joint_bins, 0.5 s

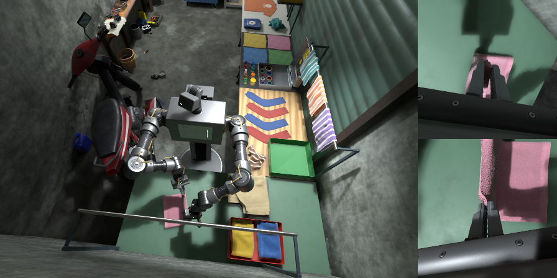R joints 103 7 -117 129 -66 -37 0, 462 -54 925, 49 20 -85, 48 -88 7, 4. L joints 98 10 -116 85 -40 -6 0, 638 -3 922, 35 -37 -86, 16 -88 44, 12. Torso joints 734. Base. Camera 771 124 2278, -48 -3 -88, -9 100 2

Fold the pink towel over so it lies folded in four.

126 133 131 129 127 128 125 6 128 126 128 125 127 130 128 15 128 128 128 128
